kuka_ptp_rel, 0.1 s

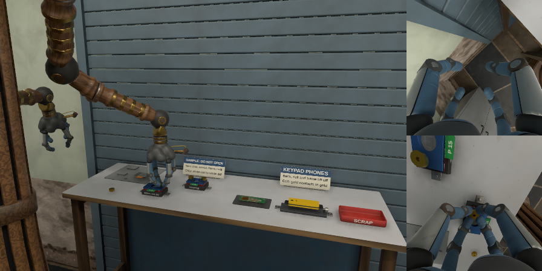R joints -77 48 118 80 -47 -63 164, 525 -55 52, 0 0 -100, -99 15 0, 17, tips 0 -19 178, 19 0 179, 1 18 178, -18 1 179. L joints -9 -33 31 118 2 -66 98, 348 534 169, 30 34 -89, 43 -88 -19, 80, tips 0 50 179, 50 0 179, 0 -49 179, -50 0 178. Torso joints 705. Base. Camera -328 -1056 571, 73 65 -23, 66 -75 0

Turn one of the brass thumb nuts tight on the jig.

R: PTP_REL {A1 -0.07, A2 -0.11, A3 -0.14, A4 -0.06, A5 0.09, A6 -0.09, A7 -0.45}
R: GRIP(3.2)
R: SET_thumb({thumb_x 0.0, thumb_y -8.0, thumb_z 5.0})
R: SET_index({index_x 11.0, index_y -1.0, index_z 7.0})
R: SET_middle({middle_x 1.0, middle_y 10.0, middle_z 6.0})
R: SET_ring({ring_x -11.0, ring_y 0.0, ring_z 7.0})
L: GRIP(80.5)
